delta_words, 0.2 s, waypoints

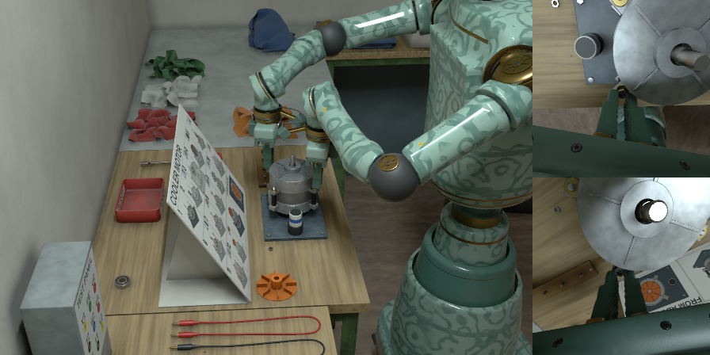R 0 828 1388, 1 100 -1, -19 0 -98, 9. L 115 827 1295, -1 100 0, 20 0 98, 9. Base. Camera 946, 0 53 85, 100 1 0

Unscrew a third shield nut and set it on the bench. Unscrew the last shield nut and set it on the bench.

R left 1 cw 2 close 3 L down 1 cw 2 close 3 B500500500
